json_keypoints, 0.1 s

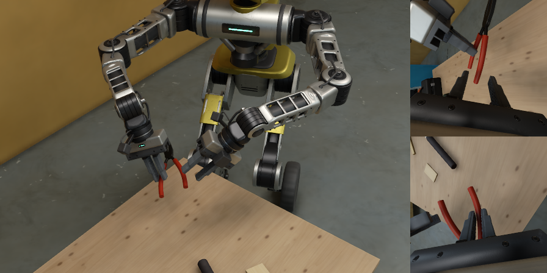R 611 -111 155, 15 38 -91, 12 -92 -37, 12. L 613 -17 189, 26 -67 -70, -39 59 -71, 42. Camera 1696 319 1174, -76 -21 -61, -25 97 -2
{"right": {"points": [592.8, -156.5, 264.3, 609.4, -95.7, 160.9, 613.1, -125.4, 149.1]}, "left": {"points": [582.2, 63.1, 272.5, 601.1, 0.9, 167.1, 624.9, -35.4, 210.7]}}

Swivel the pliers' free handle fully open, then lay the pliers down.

{"right": {"points": [592.7, -156.6, 265.1, 609.8, -101.2, 159.6, 612.2, -119.7, 152.2]}, "left": {"points": [592.6, 45.4, 252.3, 608.5, -17.9, 147.0, 631.4, -54.8, 190.7]}}
